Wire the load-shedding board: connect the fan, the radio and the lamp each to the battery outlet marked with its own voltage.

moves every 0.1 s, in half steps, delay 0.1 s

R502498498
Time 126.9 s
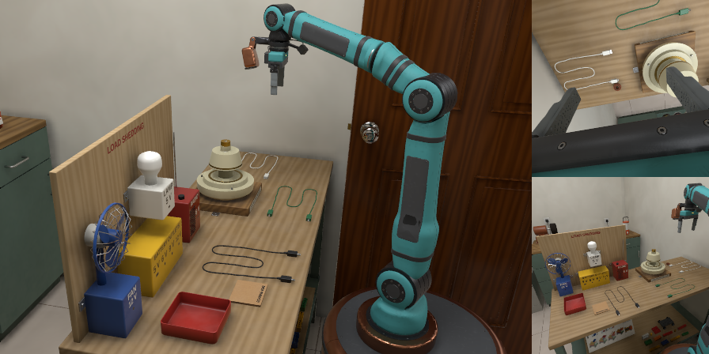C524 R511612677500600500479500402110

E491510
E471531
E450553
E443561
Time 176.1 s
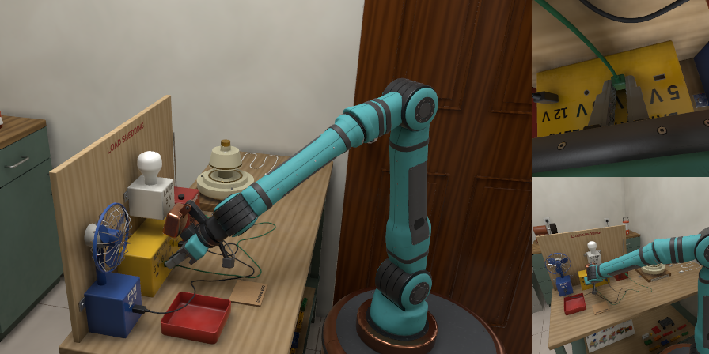C524 R442688527429569515479500402031

hold
R504496499
R508494498500500498500
R516488499498500492500
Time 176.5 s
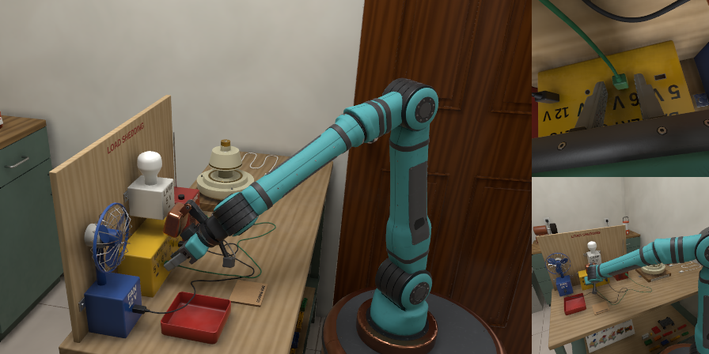C524 R443688527429569515479500402036

R532476497496500482500
R549464500494500475500
R564458511493494469500
R570464532493488467500
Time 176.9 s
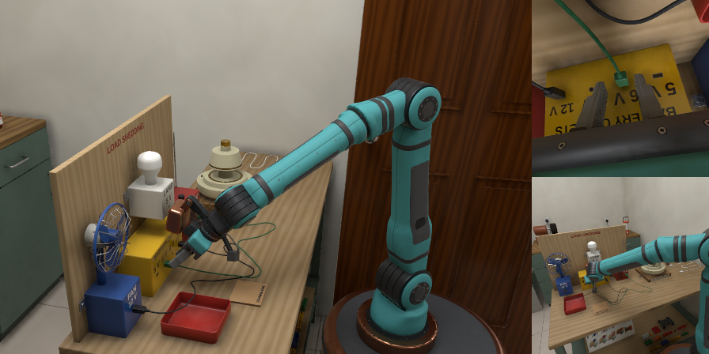C524 R449684527438577513479500402036

R571476565494480473500
R571488597496474480500
R573496620498468486500
R575500633499464488500
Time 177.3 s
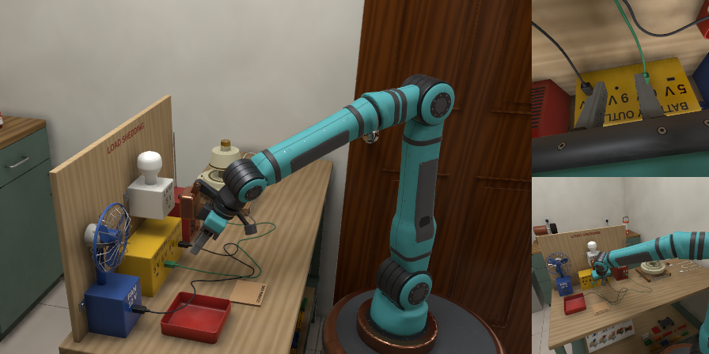C524 R461680539450586504492499400036

R576500638498462492500
R576502640498460492500
R576502637496460494500
R572502634497462496500
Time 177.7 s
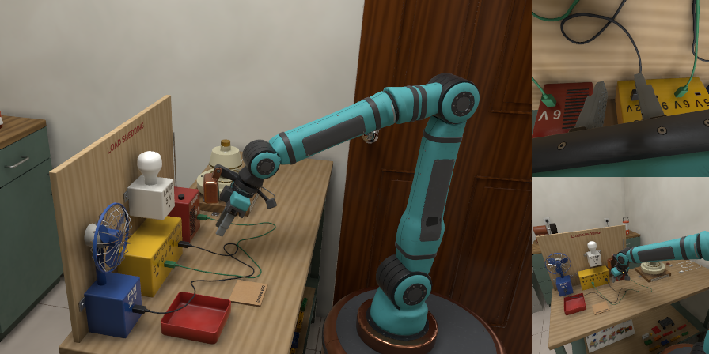C524 R475681564455589491515497401036

R571502629496464497500
R569500628496464499500
R566502627496464499500
R562502625496464499500
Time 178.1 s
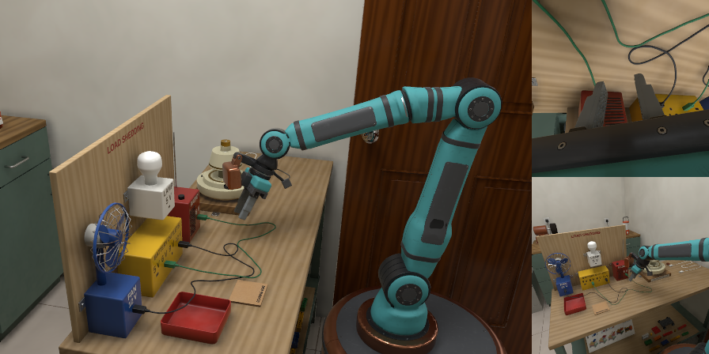C524 R487681587460589478537494407036

R557502625497466501500
R551500625496466503500
R548502629496466502500
R543502635493464503500
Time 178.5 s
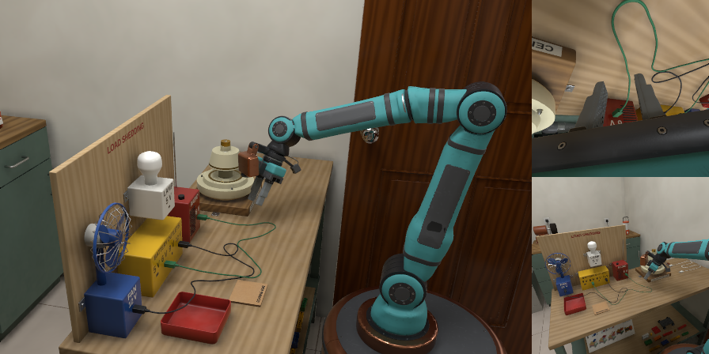C524 R497682609464587467556492418036

R540502643493464502500
R537502647492462504500
R537502651492462506500
R537502653491462508500
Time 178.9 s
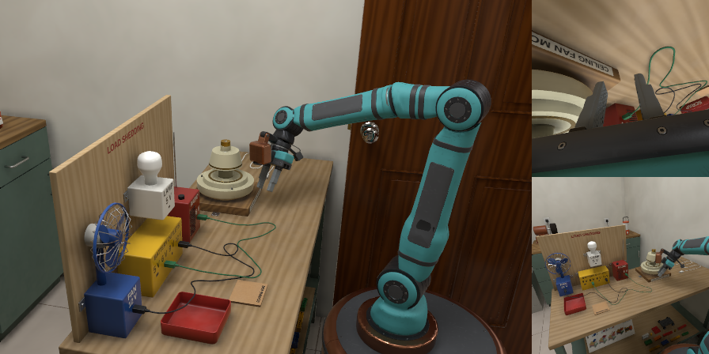C524 R504682635470584455574490433036

R533502656489464509500
R524502655490464510500
R516502653488464511500
R502502652488464512500
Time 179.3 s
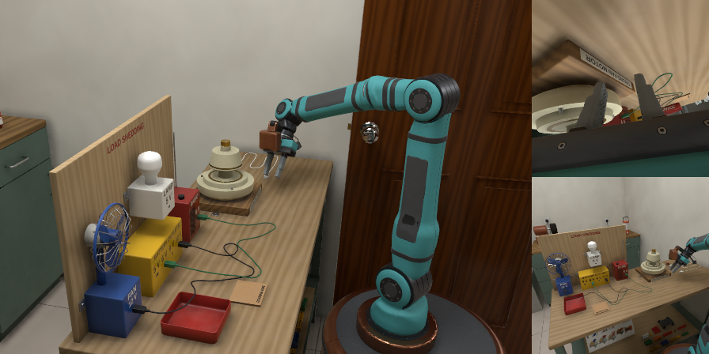C524 R509682662475579443587493452036

R491504649489466513500
R481508635490468511500
R480510615489474511500
R483516582492482509500
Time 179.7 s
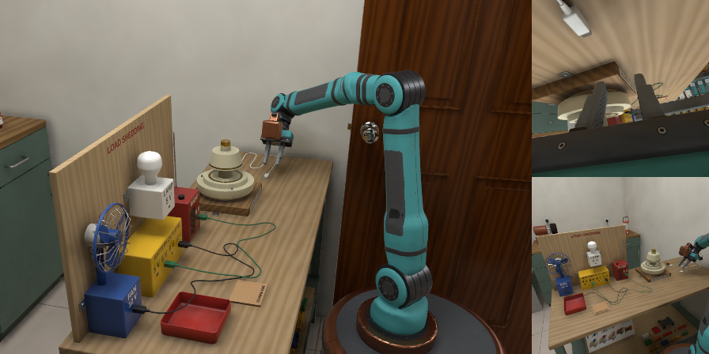C524 R508683688482572433596498471036

R489520549495488505500
R495520520
R497518507
R500512500
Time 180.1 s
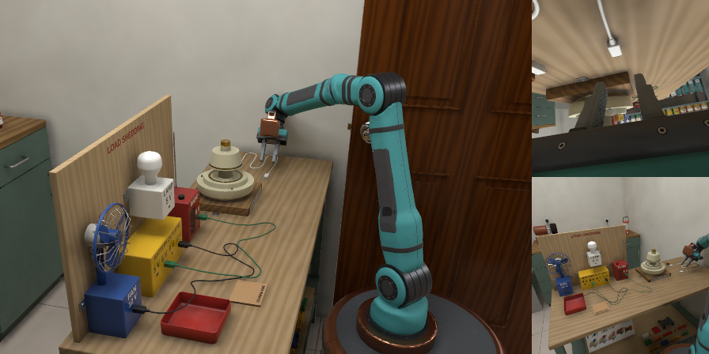C524 R505687697484569430598500478036

R502506500
hold
hold
R500498498
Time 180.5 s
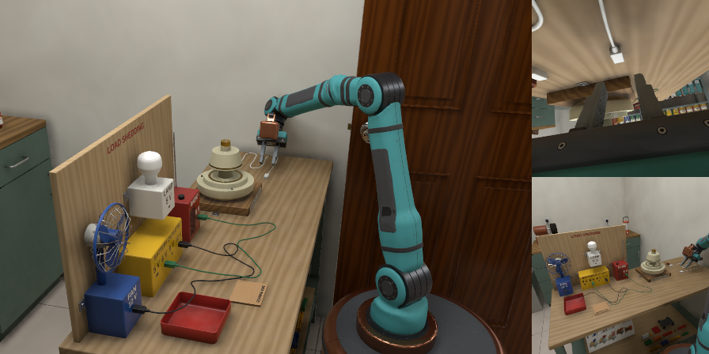C524 R506688698484569430598500478036

hold
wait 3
R501498496
hold
R501496496
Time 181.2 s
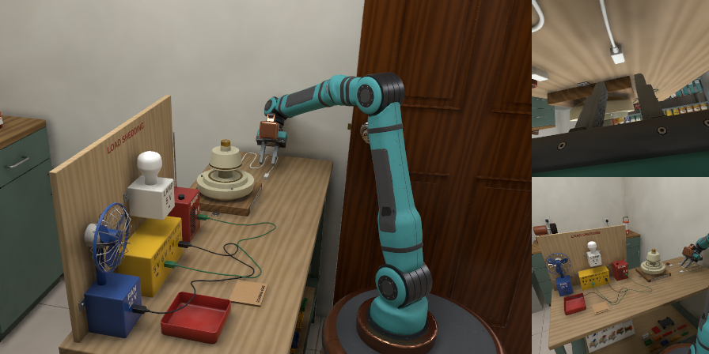C524 R505688697484569430598500478036

hold
hold
hold
R503510493
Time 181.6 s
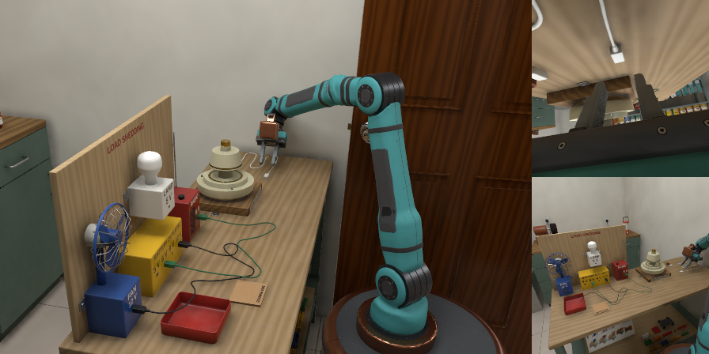C524 R505688697484569430598500478036

R502522489
R503534485
R501538487
R502536489
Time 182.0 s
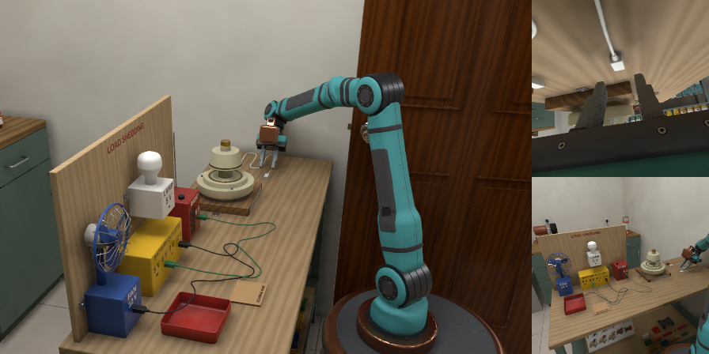C524 R505694695484569430598500478036

R501530494
R501520496
R502512498
R502504498
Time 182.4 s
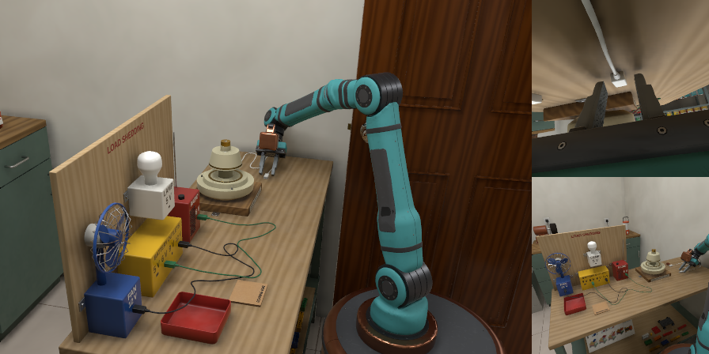C524 R505698695484569430598500478036

hold
hold
R502498498500500500464
hold
